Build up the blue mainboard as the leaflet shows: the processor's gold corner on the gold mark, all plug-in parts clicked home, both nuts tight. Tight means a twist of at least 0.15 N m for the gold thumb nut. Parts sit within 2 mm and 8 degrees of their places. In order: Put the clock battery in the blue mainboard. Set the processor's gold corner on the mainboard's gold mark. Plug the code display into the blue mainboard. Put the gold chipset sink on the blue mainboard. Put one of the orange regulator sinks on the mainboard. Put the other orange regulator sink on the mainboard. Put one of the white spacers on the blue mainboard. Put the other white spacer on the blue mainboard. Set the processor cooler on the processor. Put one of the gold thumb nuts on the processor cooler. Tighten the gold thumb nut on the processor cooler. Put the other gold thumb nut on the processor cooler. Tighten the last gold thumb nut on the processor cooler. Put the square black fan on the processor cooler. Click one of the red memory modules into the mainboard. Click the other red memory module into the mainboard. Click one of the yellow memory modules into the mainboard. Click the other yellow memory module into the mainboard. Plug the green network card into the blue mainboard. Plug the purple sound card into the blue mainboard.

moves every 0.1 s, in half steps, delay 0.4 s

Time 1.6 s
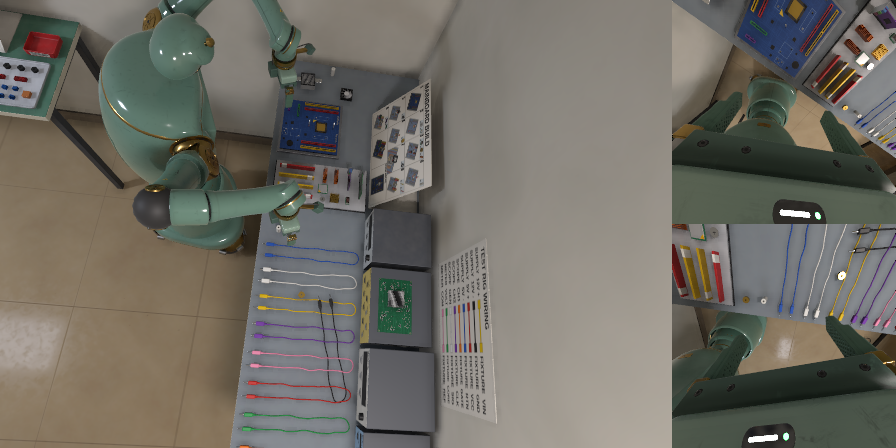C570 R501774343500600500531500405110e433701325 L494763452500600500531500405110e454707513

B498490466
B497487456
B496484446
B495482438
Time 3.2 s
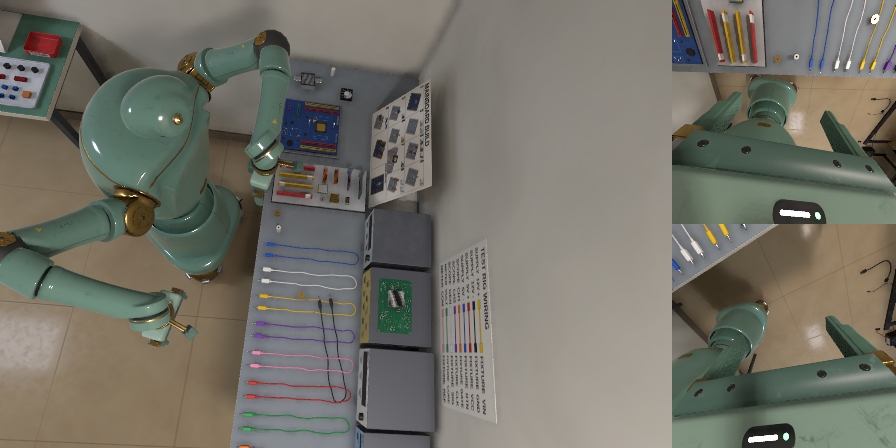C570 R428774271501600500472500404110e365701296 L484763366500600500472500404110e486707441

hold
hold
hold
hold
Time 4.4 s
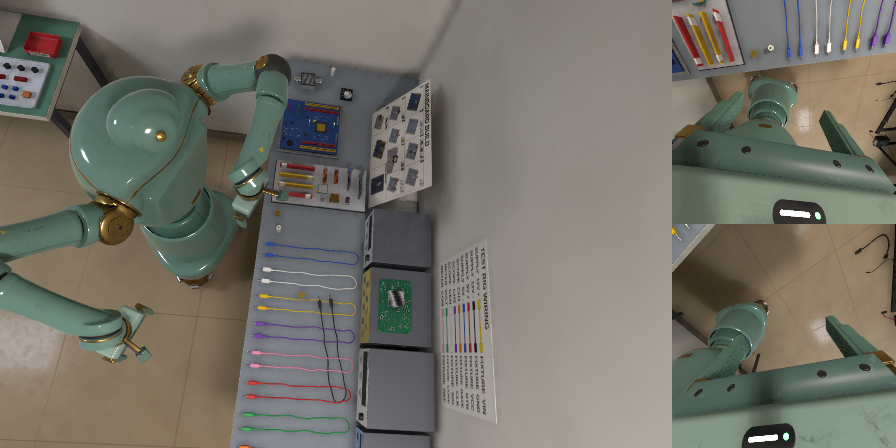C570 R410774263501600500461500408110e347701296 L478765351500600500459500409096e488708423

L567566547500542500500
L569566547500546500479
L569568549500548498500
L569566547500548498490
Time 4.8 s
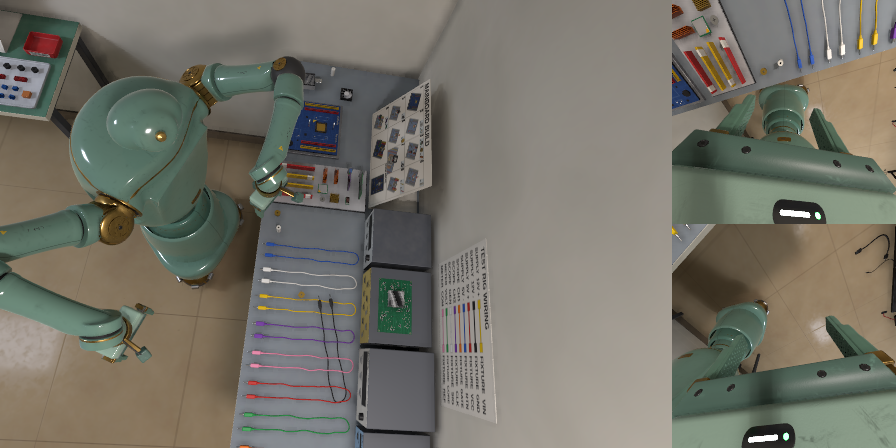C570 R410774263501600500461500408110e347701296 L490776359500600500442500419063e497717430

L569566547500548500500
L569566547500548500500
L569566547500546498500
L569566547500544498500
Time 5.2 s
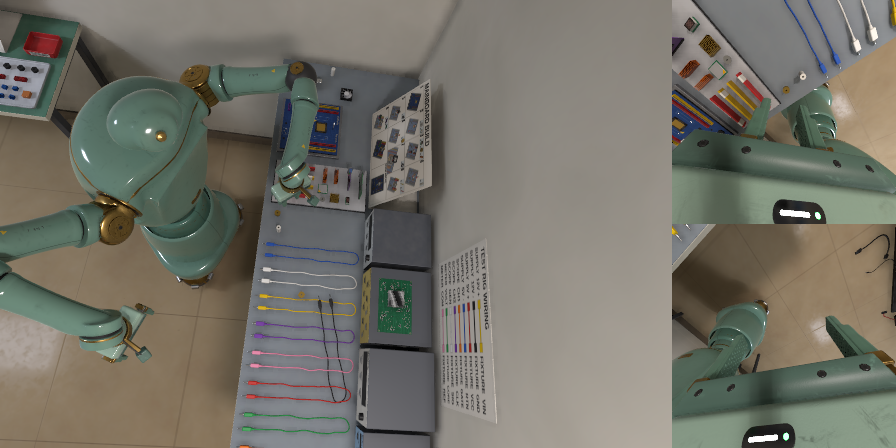C570 R410774263501600500461500408110e347701296 L505791370500600499418499443027e506733441

L569568545500540498500
L565568544500538498500
L550568533500530498500
L530566521500524498500
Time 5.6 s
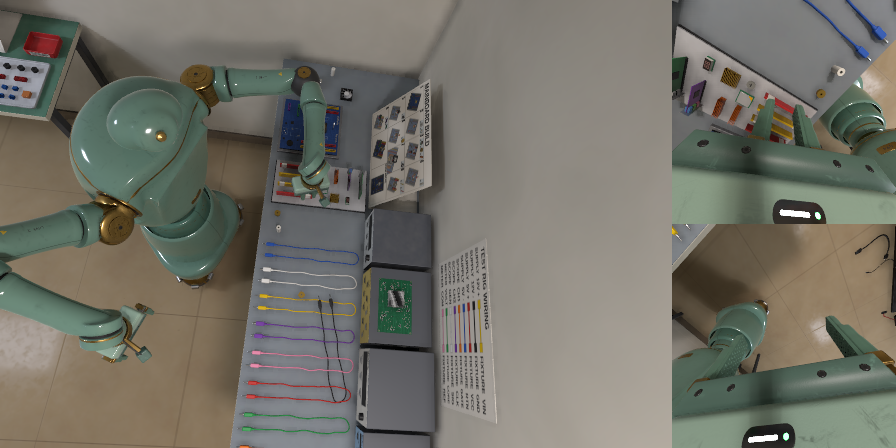C570 R410774263501600500461500408110e347701296 L521806380499600500403499476027e510749451

L515552509500514498500
L504532502500506498500
L500520498
L500514498
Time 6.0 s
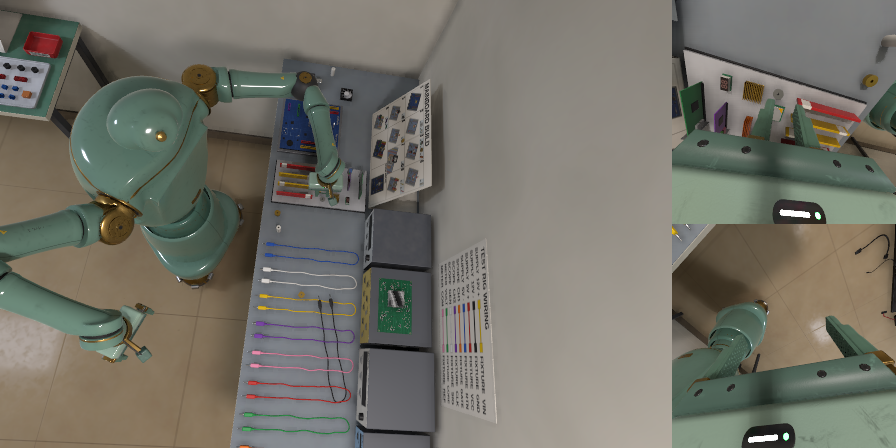C570 R410774263501600500461500408110e347701296 L533821389499600500400499501027e509762457

L500506500
hold
hold
hold
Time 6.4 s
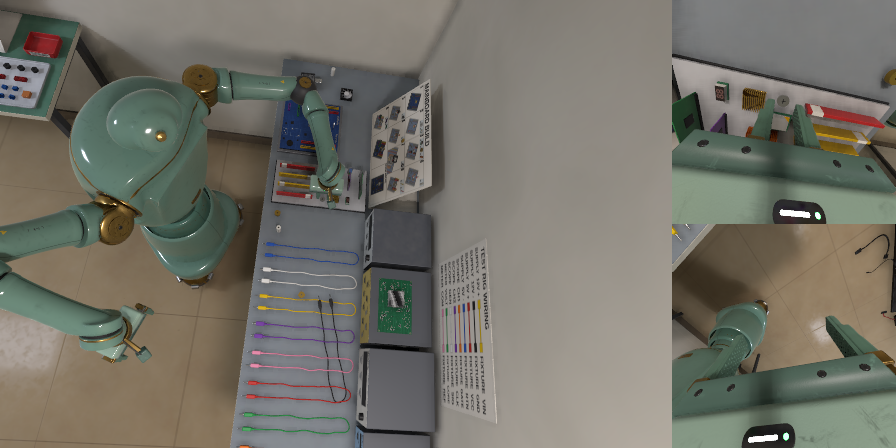C570 R410774263501600500461500408110e347701296 L534828389500600500400500506027e509767457

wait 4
L500504502498500500500
L500512502
L500520502498498500500
L500526502496498500500
L500520502
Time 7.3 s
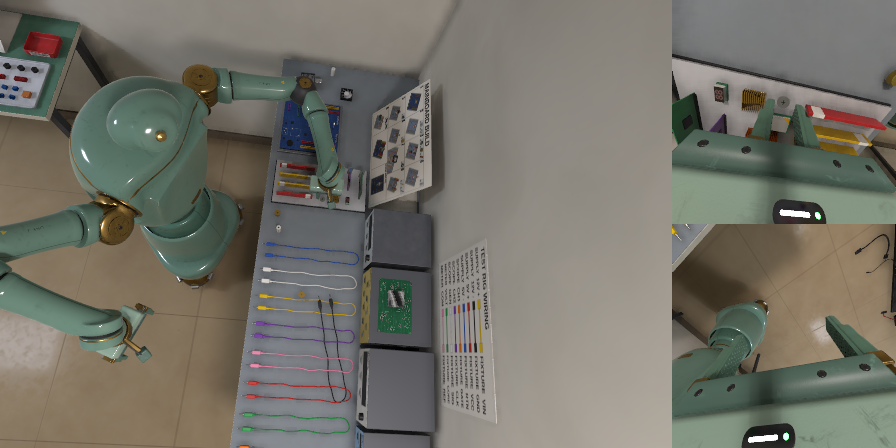C570 R410774263500600500461500408110e347701296 L534829389500600500400500506027e509768457

L500514500
hold
hold
hold
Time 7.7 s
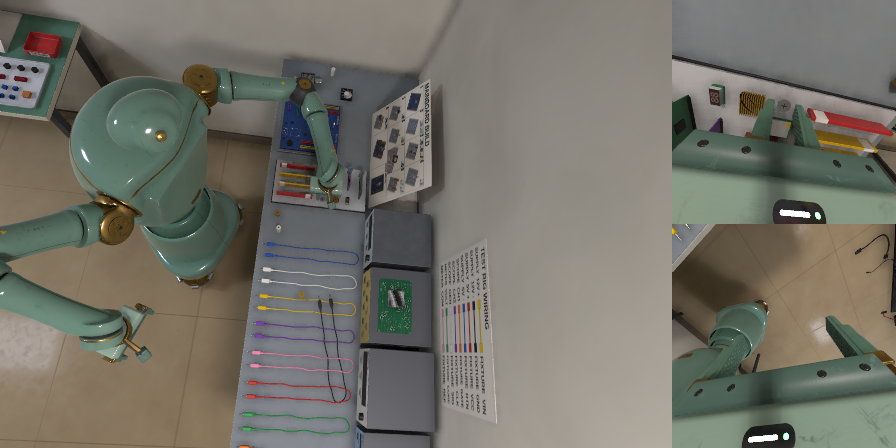C570 R410774263500600500461500408110e347701296 L535833390500600498400500505027e508770458

L498500502500500500489
hold
hold
hold
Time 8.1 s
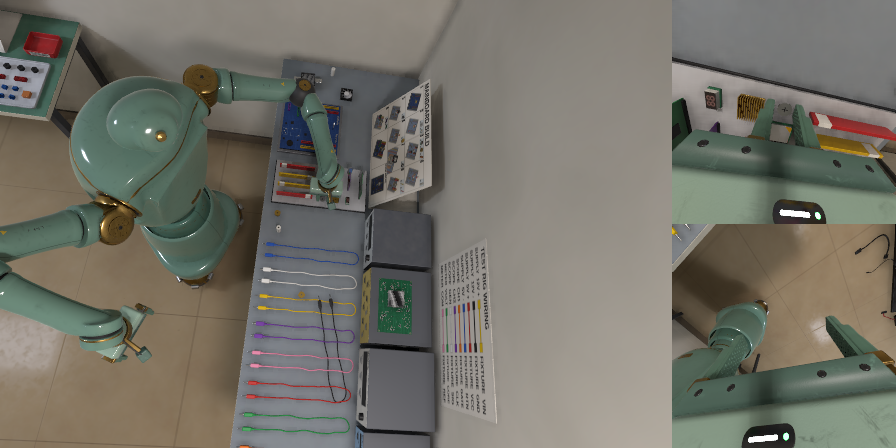C570 R410774263500600500461500408110e347701296 L535835390500600498400500505027e508772458

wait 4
L500488500
L496474504
L486458522
L474454543
L461468568
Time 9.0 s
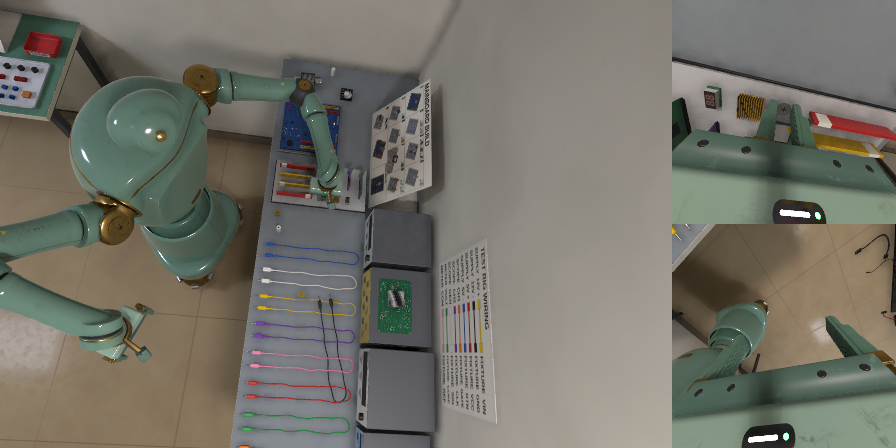C570 R410774263500600500461500408110e347701296 L535835390500600498400500505019e508772458

L448488586
L445496594502500502500
L443500594
L443500592
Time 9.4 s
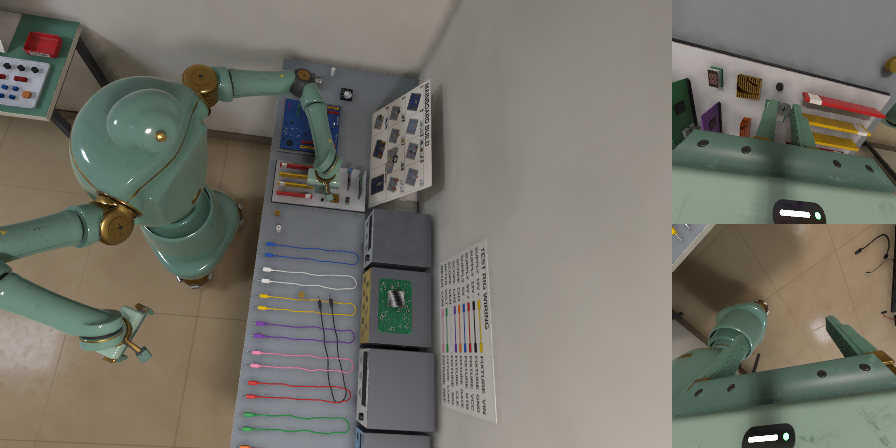C570 R410774263501600500461500408110e347701296 L531826396501600497400501505019e508767464

L443500594502500502500
L443500594
L443500594
L447500588502500502500
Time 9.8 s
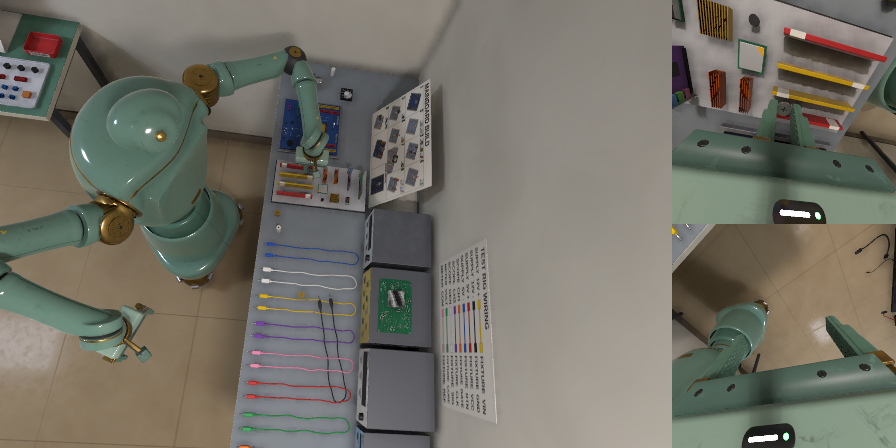C570 R410774263501600500461500408110e347701296 L519826416501600498400501505019e500765483

L452504579
L467516556
L481528530
L493526513
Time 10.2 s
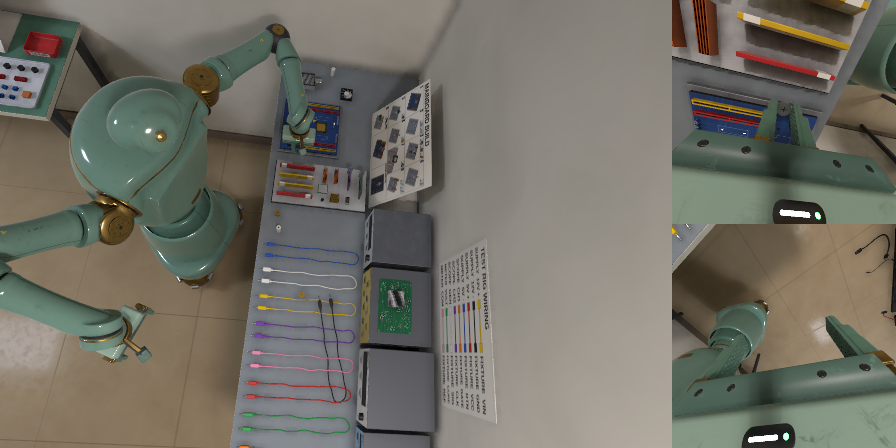C570 R410774263501600500461500408110e347701296 L508826435501600498400501505019e485763502

L498516504
L500506500
hold
hold
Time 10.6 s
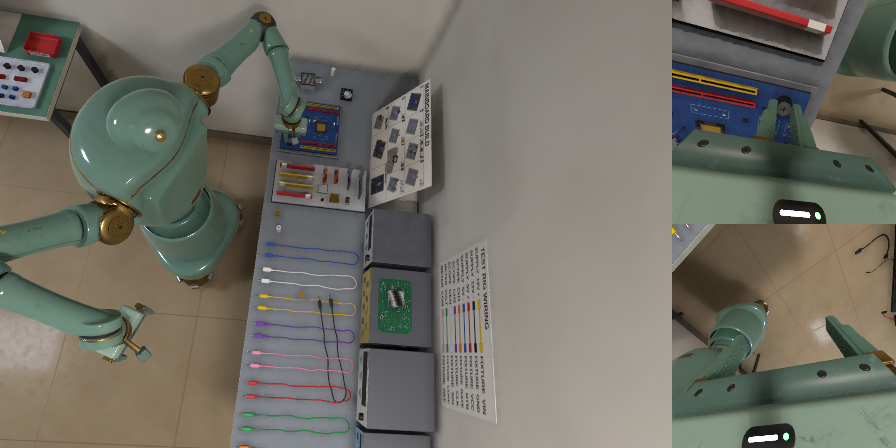C570 R410774263501600500461500408110e347701296 L502830446500600499400500505019e473761511

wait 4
L498502502
L498504502
L498506502
L498506502
L500506500
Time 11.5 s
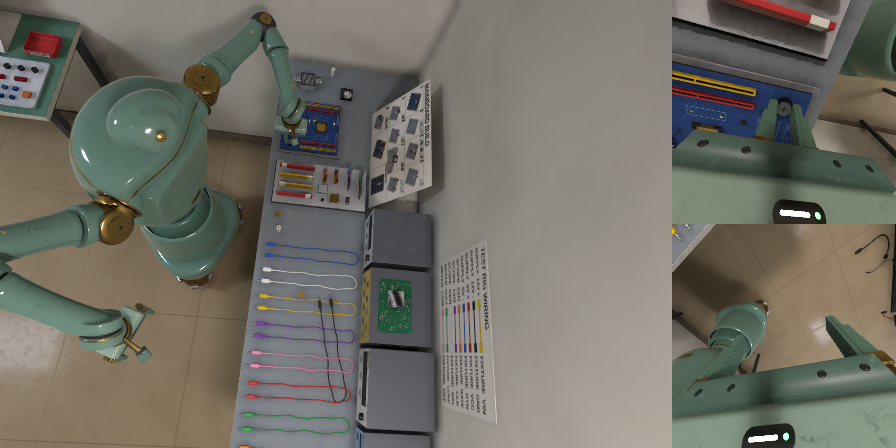C570 R410774263500600500461500408110e347701296 L502831446500600499400500505019e473762511

L500506500
L500508500
L500506500
L500504500
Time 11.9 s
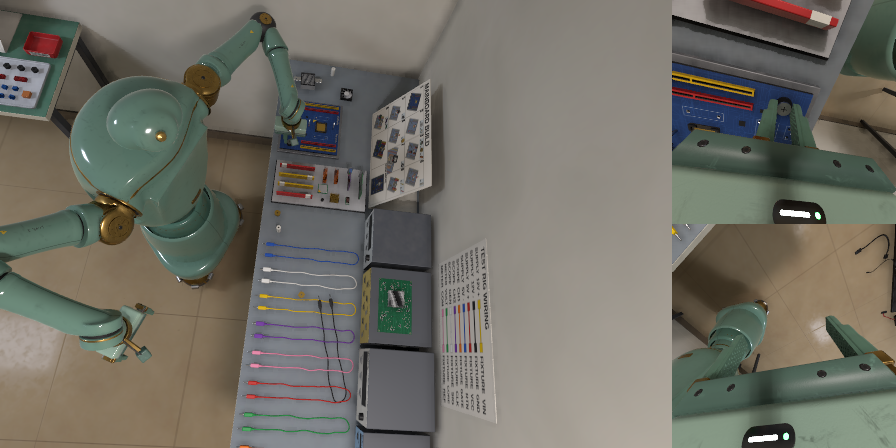C570 R410774263500600500461500408110e347701296 L502833446500600500400500505019e473762511

L498504500
hold
hold
hold
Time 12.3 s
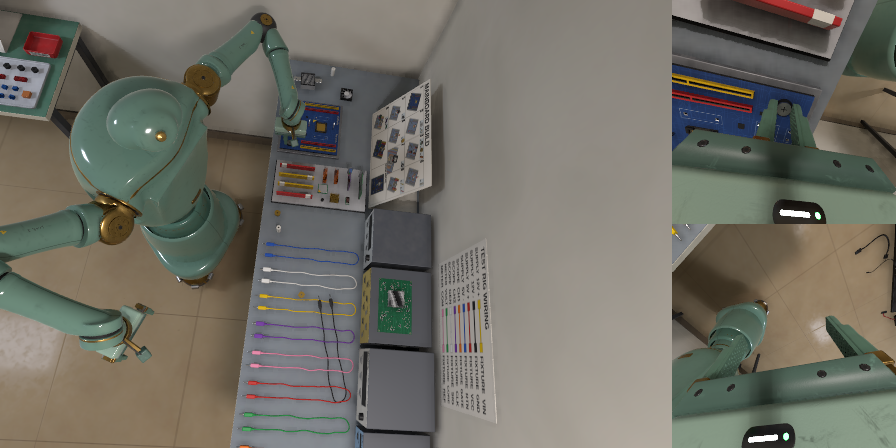C570 R410774263501600500461500408110e347701296 L502834446500600499400500505019e473762511

L500502500500502500515
L500502500500502500507
hold
hold
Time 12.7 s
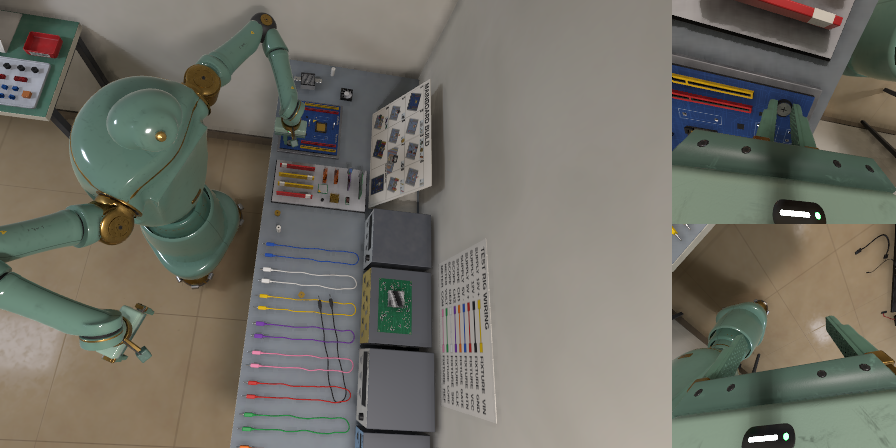C570 R410774263500600500461500408110e347701296 L502834446500600500400500505019e473762511

L498490500
L500476500
L511460487
L528450463
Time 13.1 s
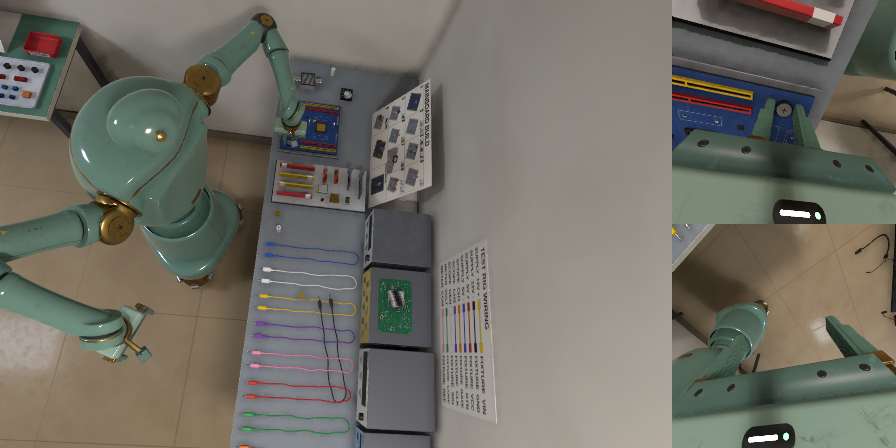C570 R410774263500600500461500408110e347701296 L502835446500600500400500506026e474763511

L546458437
L558478418
L565492409502500500504e586506419
L567494407e581504407
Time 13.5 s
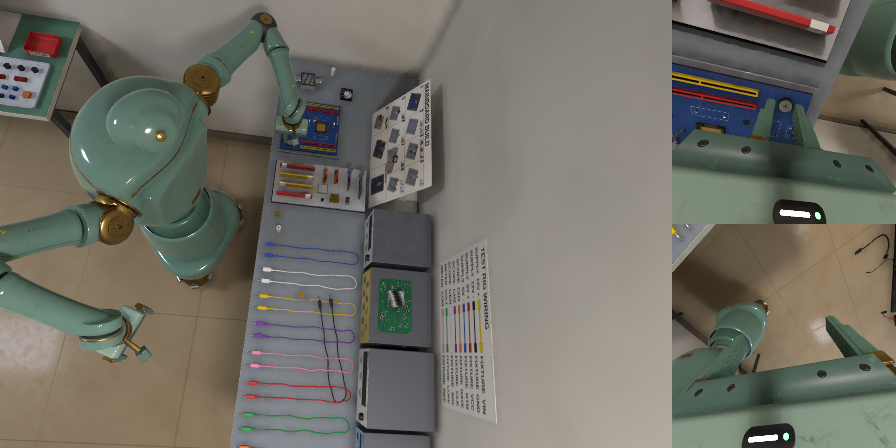C570 R410774263501600500461500408110e347701296 L503829444500600499400500506026e474762511

L567494407500498500506
L567496407
L565498411500500498506
L558502420
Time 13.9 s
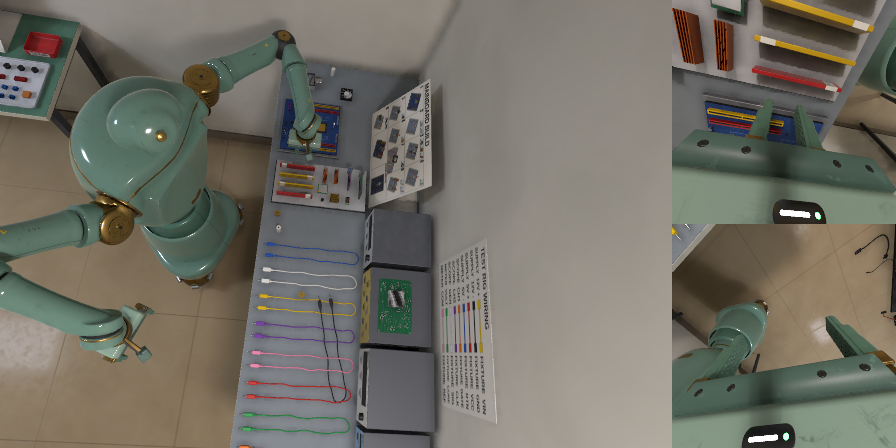C570 R410774263500600499461500408110e347701296 L516824426500600500400500506030e490764497

L544510439
L523522470
L509526491
L502520500
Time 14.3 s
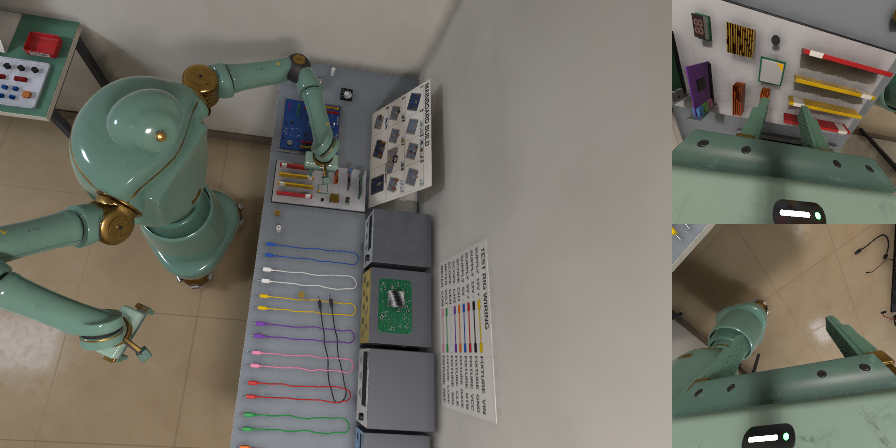C570 R410774263500600499461500408110e347701296 L530824407499600501400499505042e503765476

L500512500
hold
hold
hold
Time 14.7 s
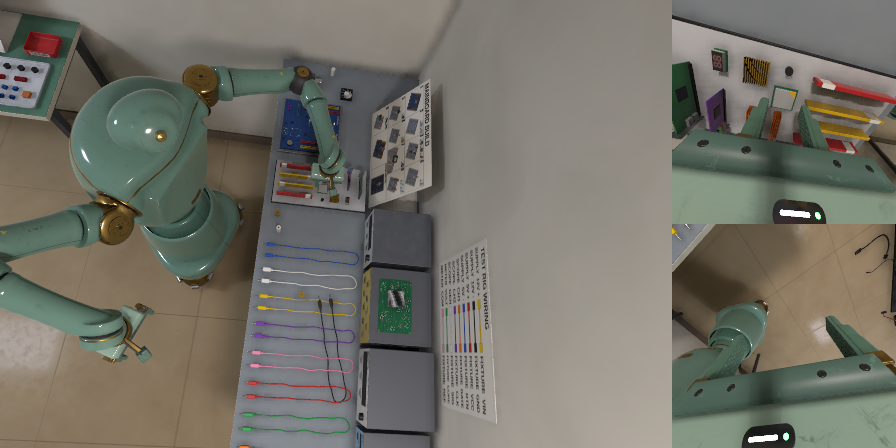C570 R410774263500600500461500408110e347701296 L535828400499600501400499505042e507767466

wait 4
L500506500
L500512500
L498520500498500500500
L498524500
L500520502
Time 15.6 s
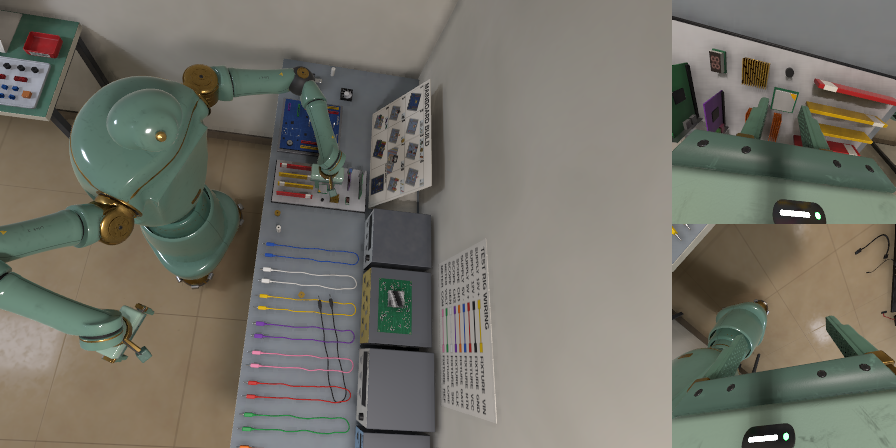C570 R410774263500600500461500408110e347701296 L535829400500600500400500505042e507768467

L500512500
hold
hold
L500498502500500500484
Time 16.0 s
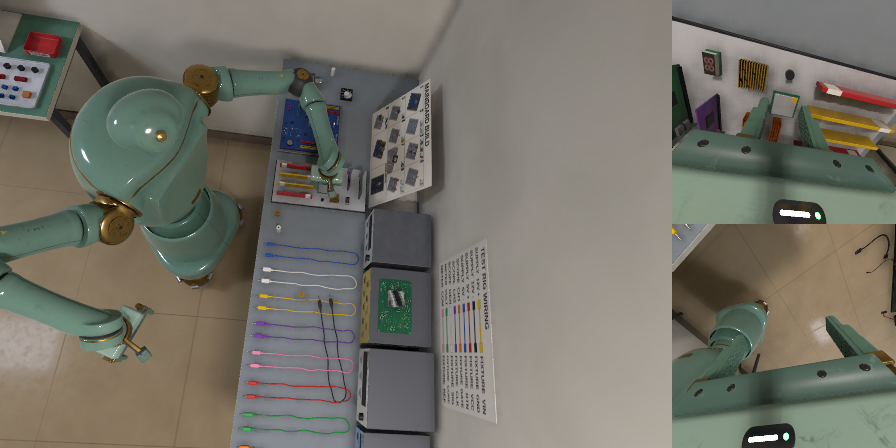C570 R410774263500600500461500408110e347701296 L535833400500600500400500505042e506771467

hold
hold
L498500500
L498500500500500500494
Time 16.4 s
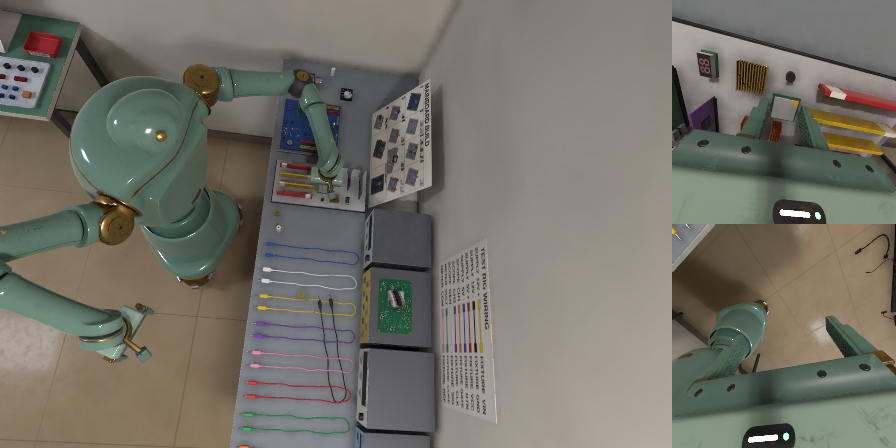C570 R410774263500600500461500408110e347701296 L535835400500600500400500505042e506772466

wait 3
L500488500500502500500
L498472504500506500500
L498452524500520500500
L497442547500536500500
L496458577500552500500
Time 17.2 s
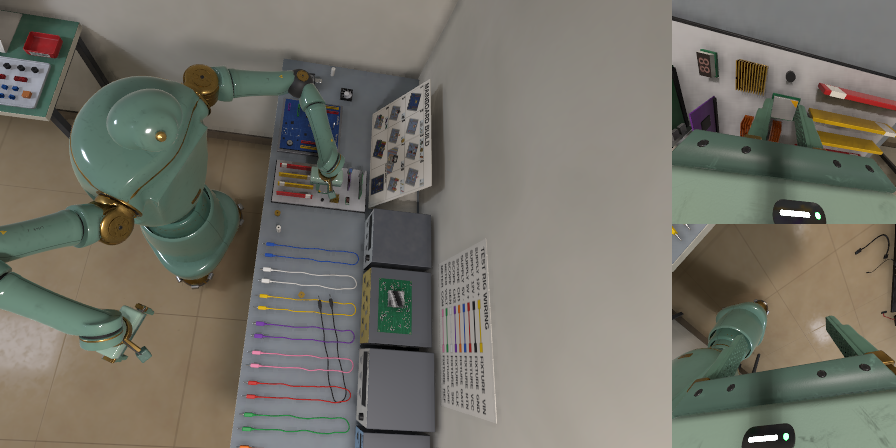C570 R410774263500600500461500408110e347701296 L535835400499600500400499505031e506772467

L494482601500566500500
L495496611500574500500
L493500613500578500500
L493500613502580500500
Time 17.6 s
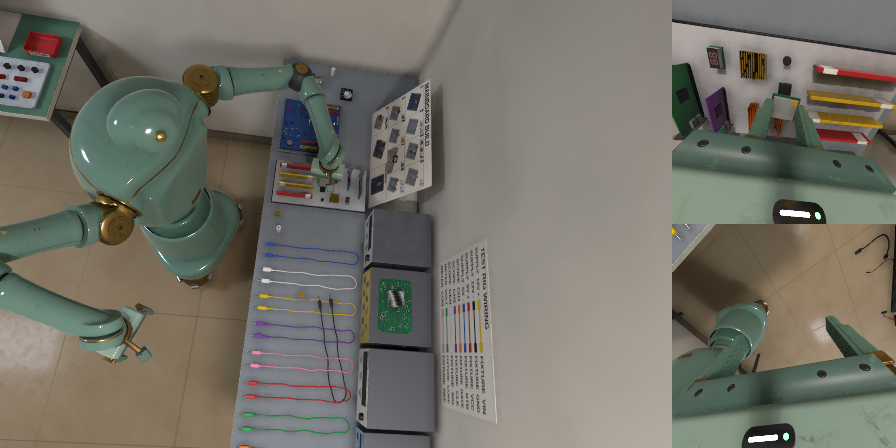C570 R410774263500600500461500408110e347701296 L534826405500600499402500520031e505768472

L493500611502580500500
L495500611502578500500
L495500611500574500500
L494504603500564500500
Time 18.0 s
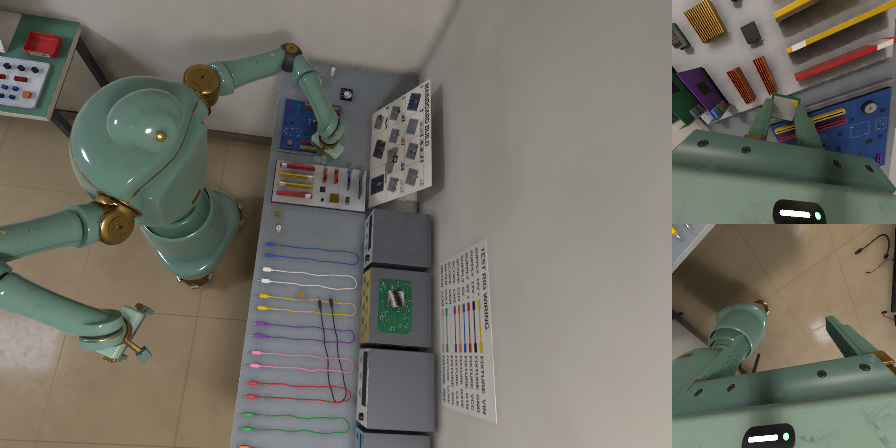C570 R410774263501600500461500408110e347701296 L534824428500600499426501567031e495767490

L495512593500554500500
L498526562500538500500
L499534528500522500500
L499528508502510500500
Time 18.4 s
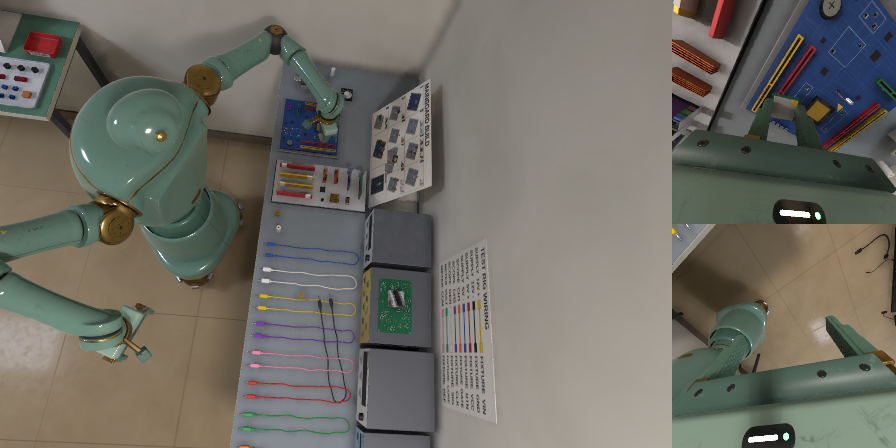C570 R410774263501600500461500408110e347701296 L532824452500600500475500597031e482765504

L498516502
L500506500
L500502500
hold
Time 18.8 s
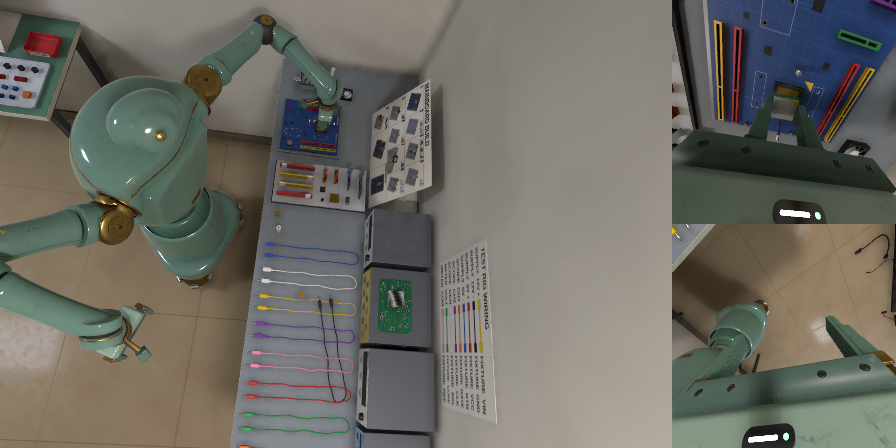C570 R410774263501600500461500408110e347701296 L532829466499600500504500600031e475763510

hold
hold
hold
hold
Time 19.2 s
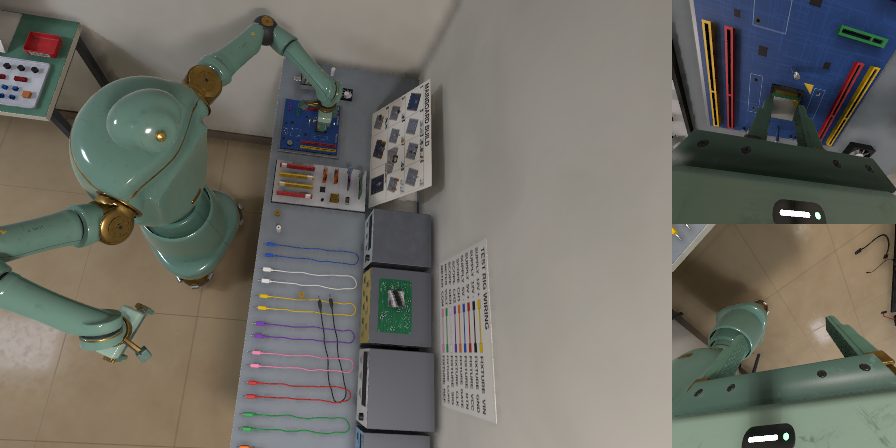C570 R410774263500600500461500408110e347701296 L532831467500600500506500600031e475764510

L498500500
L496502500
L496504500
L496504500
L496504500
L498504502
L500504500
L500506500
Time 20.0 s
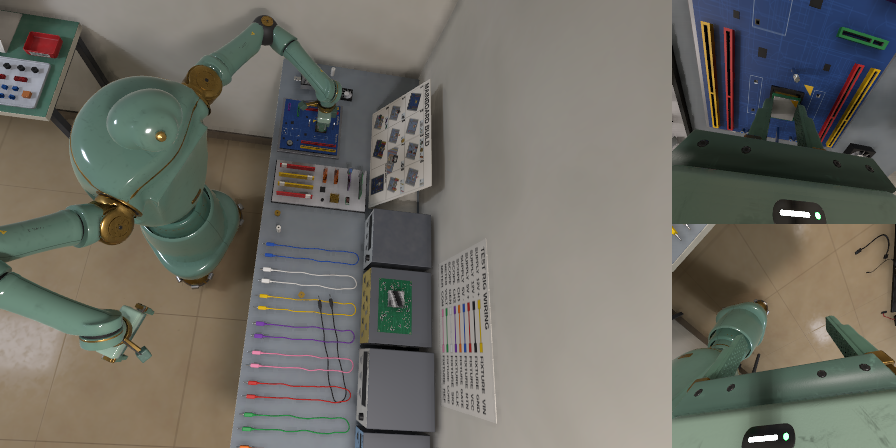C570 R410774263500600500461500408110e347701296 L531832467500600500505500600031e475764510

L500508500
L500506500
L498504500
hold
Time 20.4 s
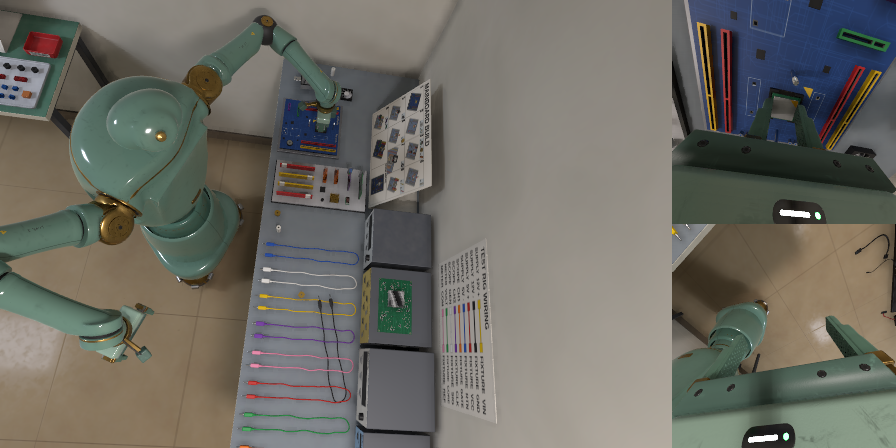C570 R410774263500600500461500408110e347701296 L531833467500600500505500600031e475764510

hold
hold
hold
hold
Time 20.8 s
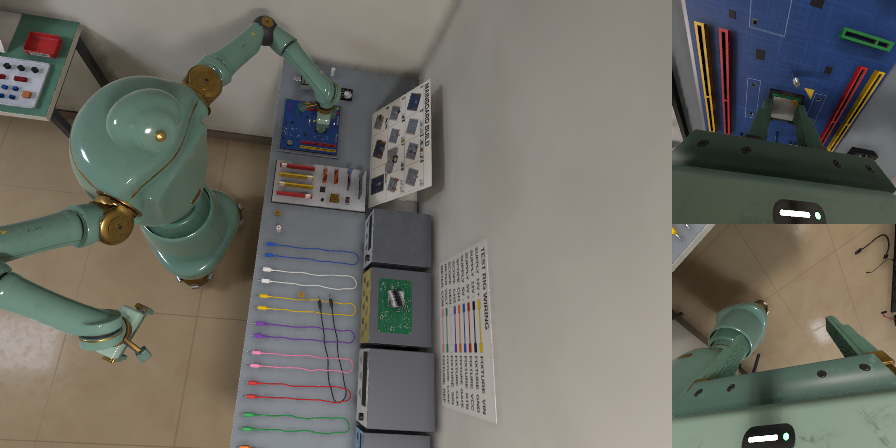C570 R410774263501600500461500408110e347701296 L531834467500600500506500600031e475764510

L500502500500500500515
L500502500500500500507
L498498500
L498484500
L500468498
L505444485
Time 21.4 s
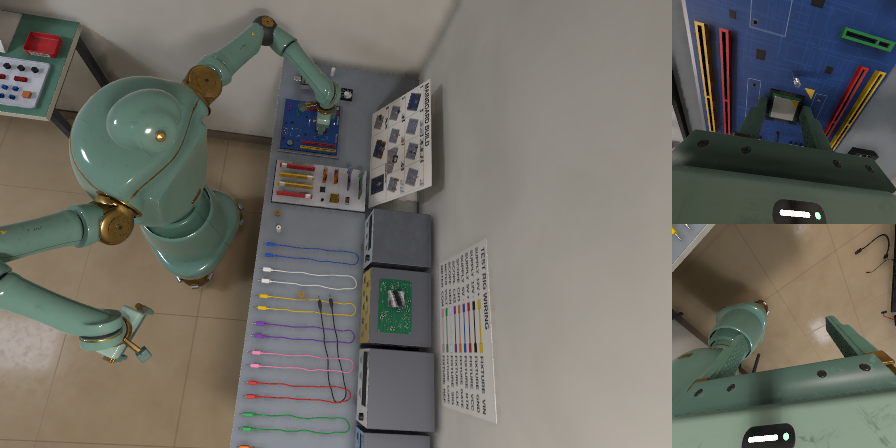C570 R410774263500600500461500408110e347701296 L531834467500600500506500600046e475764510

L511432467
L524444437
L531468412e563512449
L536488400
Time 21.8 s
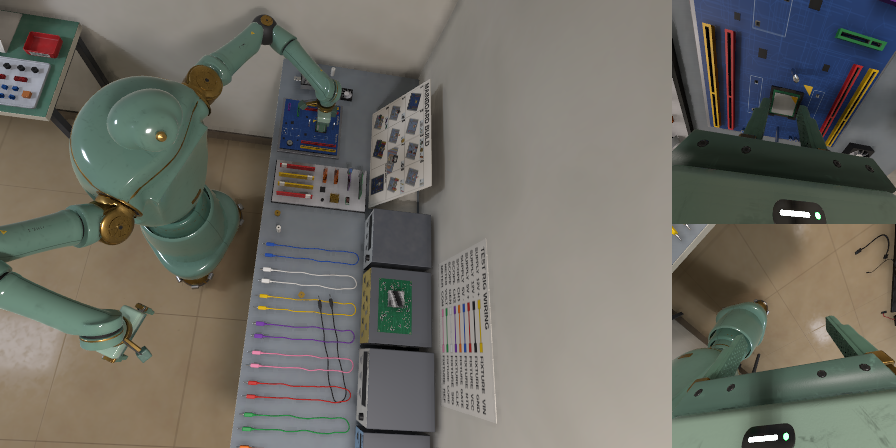C570 R410774263501600500461500408110e347701296 L531830466500600500505500600038e475763510

L536496398500500500503
L536498398
L536498398500500498494
L536500398
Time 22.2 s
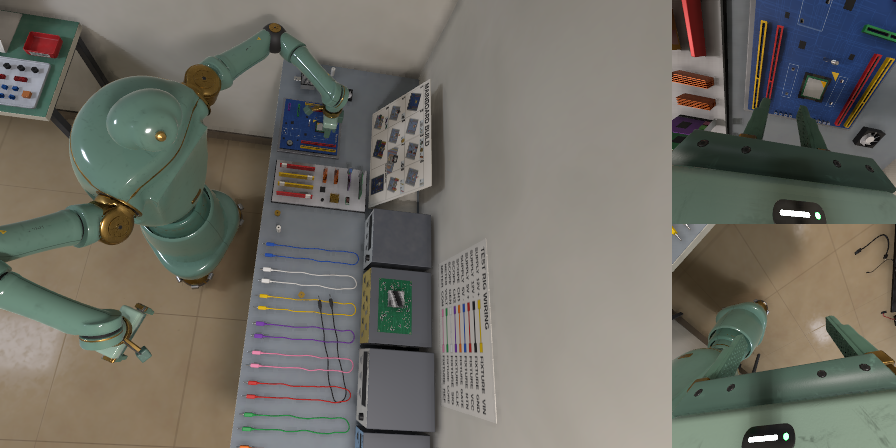C570 R410774263500600500461500408110e347701296 L537820451500600500505500600038e483765504

L536500398500500498493
L536500396
L536498398
L538498398
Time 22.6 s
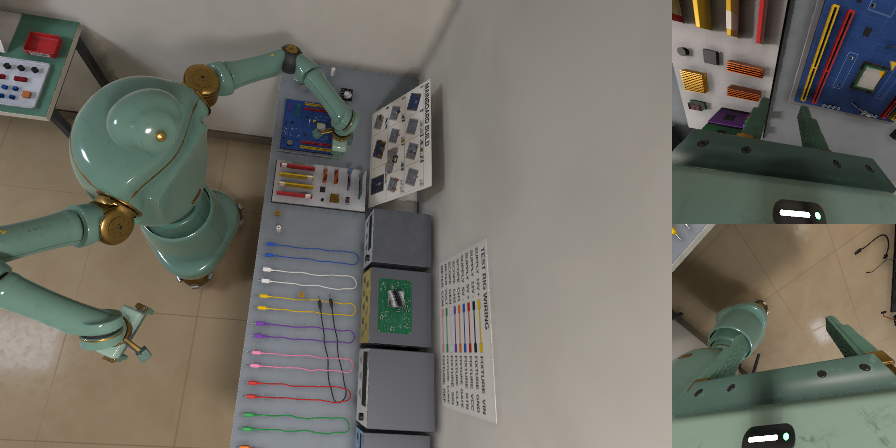C570 R410774263500600500461500408110e347701296 L544820429499600500505500600035e497768487

L536502400
L530518419500500498503
L520534442
L511538469498500498496
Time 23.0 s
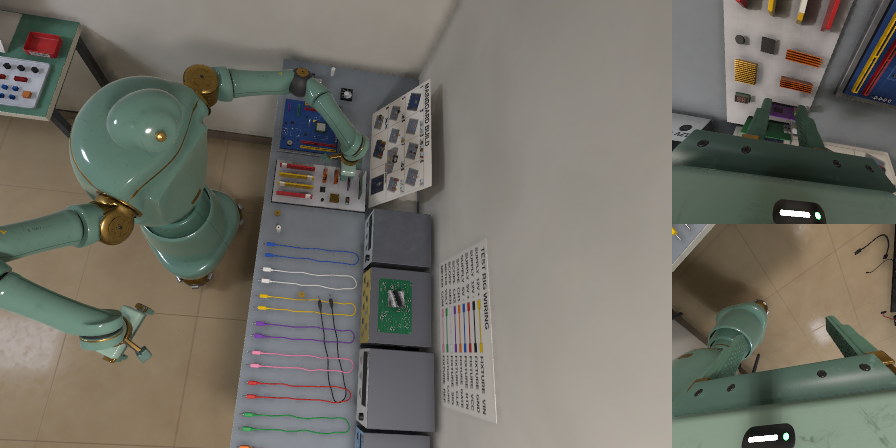C570 R410774263500600499461500408110e347701296 L552820407499600501505500600034e507769466

L505530489
L502522500
L500516502500500498500
L500508502
